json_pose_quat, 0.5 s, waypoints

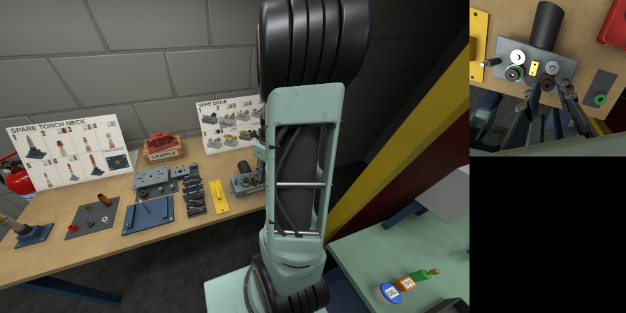R 411 -142 949, 1 0 -100, 55 -84 0, 33. Base. Camera -1 110 1478, 71 -22 -67, -29 -96 0
{"arm": {"position": [0.411, -0.142, 0.949], "rotation": [0.001, 0.958, 0.286, 0.003], "gripper": 0.033}, "base": [0.000, 0.000, 0.000]}

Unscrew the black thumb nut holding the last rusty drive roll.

{"arm": {"position": [0.410, -0.142, 0.949], "rotation": [-0.002, 0.971, -0.237, 0.005]}}
